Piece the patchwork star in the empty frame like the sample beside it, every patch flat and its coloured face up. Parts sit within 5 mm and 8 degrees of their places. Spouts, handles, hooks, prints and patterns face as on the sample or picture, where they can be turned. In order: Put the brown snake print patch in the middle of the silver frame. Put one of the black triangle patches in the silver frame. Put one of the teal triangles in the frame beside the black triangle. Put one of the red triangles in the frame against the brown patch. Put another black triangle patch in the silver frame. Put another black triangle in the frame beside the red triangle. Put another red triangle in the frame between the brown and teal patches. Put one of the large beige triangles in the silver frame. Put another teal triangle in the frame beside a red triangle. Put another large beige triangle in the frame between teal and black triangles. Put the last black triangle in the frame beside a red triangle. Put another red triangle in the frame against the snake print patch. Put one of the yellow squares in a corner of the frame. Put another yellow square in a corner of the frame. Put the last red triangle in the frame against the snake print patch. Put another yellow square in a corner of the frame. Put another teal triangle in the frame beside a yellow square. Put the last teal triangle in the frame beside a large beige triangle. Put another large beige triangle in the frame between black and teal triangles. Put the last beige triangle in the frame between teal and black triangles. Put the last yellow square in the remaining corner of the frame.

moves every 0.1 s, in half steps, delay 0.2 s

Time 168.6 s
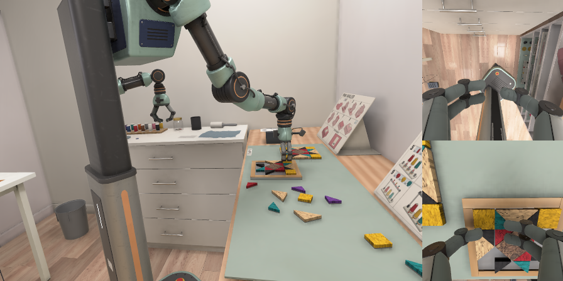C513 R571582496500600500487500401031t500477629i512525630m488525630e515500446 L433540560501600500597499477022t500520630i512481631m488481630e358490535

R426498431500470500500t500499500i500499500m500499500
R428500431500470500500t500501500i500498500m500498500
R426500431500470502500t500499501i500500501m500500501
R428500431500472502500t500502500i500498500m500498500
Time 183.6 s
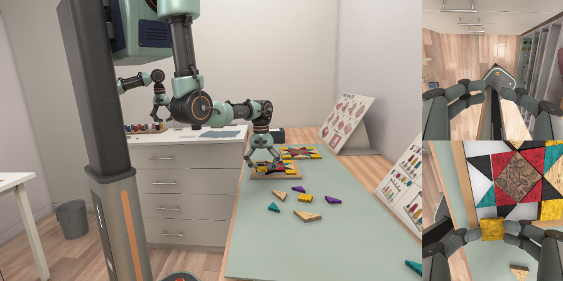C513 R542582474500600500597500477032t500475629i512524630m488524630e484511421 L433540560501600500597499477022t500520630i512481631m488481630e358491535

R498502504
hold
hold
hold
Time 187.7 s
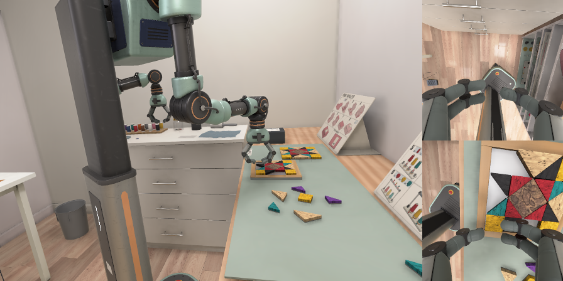C513 R541578479500600499600500498024t500479629i512520631m488520631e483511423 L430541558501600500598499481022t500520630i512481631m488481630e355491529

B474471559
B478476550
B485485534
hold
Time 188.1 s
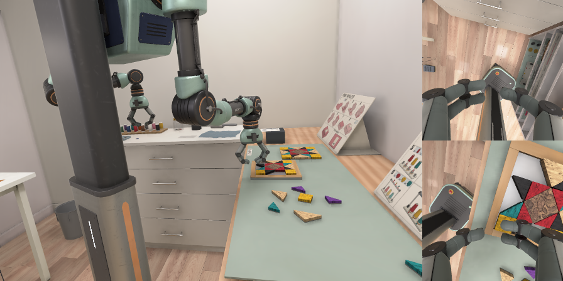C513 R535578479500600500599500514024t500479629i512520631m488520631e487511416 L411540538501600501600499497022t500520630i512481631m488481630e343491499

hold
hold
hold
hold
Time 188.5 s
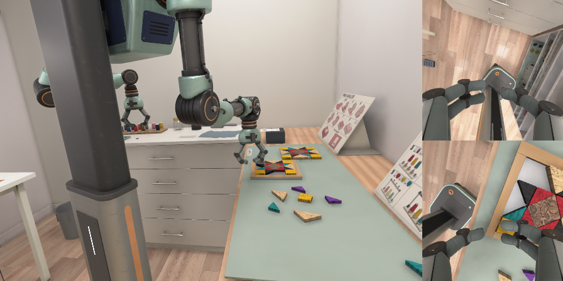C513 R533578480500600500598500520024t500479629i512520631m488520631e489511415 L407540532501600500600499503022t500520630i512481631m488481630e340491488

hold
R513500469 B500500500
R529502447502500500500
R544504422
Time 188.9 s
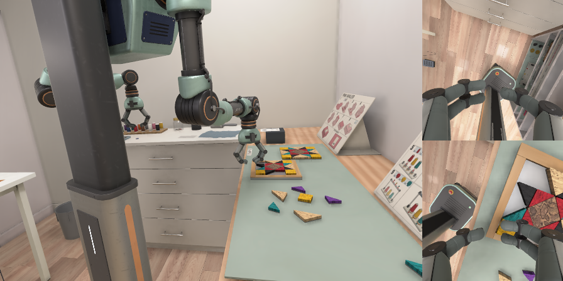C513 R533578480500600500598500520024t500479629i512520631m488520631e489511415 L406540533501600500600499503022t500520630i512481631m488481630e340491489

R551504406500502500500
R554504397
R552504395
R550504394
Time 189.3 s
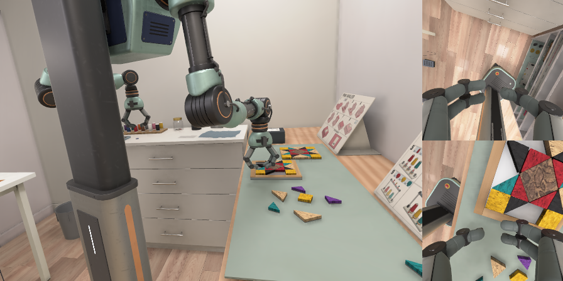C513 R542579464500600500598500520024t500479629i512520631m488520631e498510400 L406540533501600500600499503022t500520630i512481631m488481630e341491489

R550504396500502500500
R550504394
R550504396
R550504394500502500500
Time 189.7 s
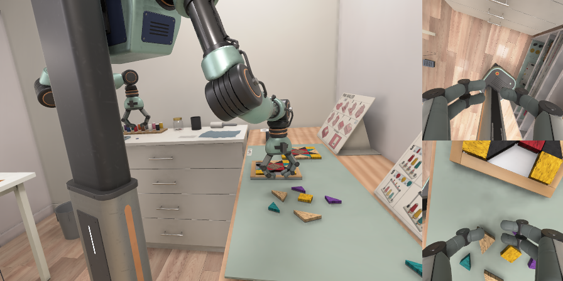C513 R552580445500600500598500519024t500479629i512520631m488520631e512502379 L407540533501600500600499503022t500520630i512481631m488481630e341491489

R548504394
R544504396
R544504394
R545504392500502500500
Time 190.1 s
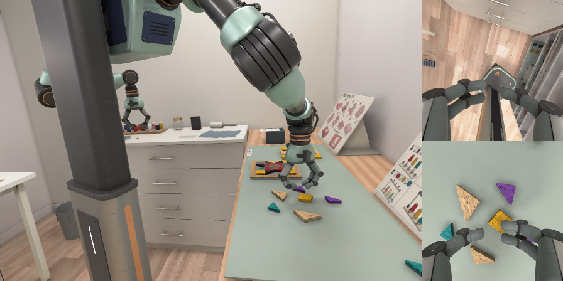C513 R562581423500600500598500518024t500479629i512520631m488520631e525486363 L407540533501600500600499503022t500520630i512481631m488481630e341491489

R542504396
R542502396
R542500394
R540498393500502500500
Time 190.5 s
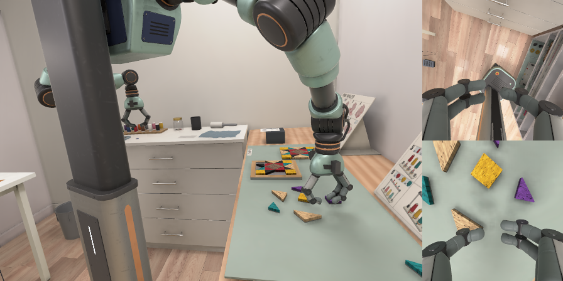C513 R573582398500600500599500517024t500479629i512520631m488520631e535470355 L407540533501600500600499503022t500520630i512481631m488481630e341491489

R539498391
R539498391
R536498395
R537498391500502500500
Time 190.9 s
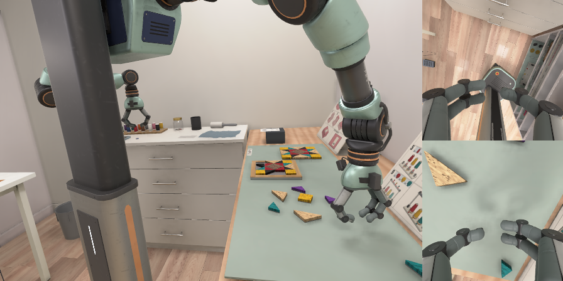C513 R582582376500600500599500516024t500479629i512520631m488520631e540460354 L407540533501600500600499503022t500520630i512481631m488481630e341491489

R536500395
R531508407
R523514424
R513512451
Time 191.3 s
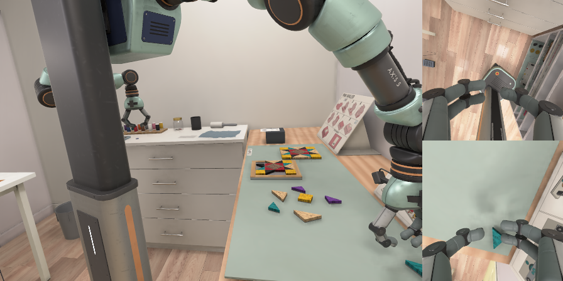C513 R589582356500600501599500515024t500479629i512520631m488520631e539462354 L407540533501600500600499503022t500520630i512481631m488481630e341491489

R504506476
hold
R498500498
hold
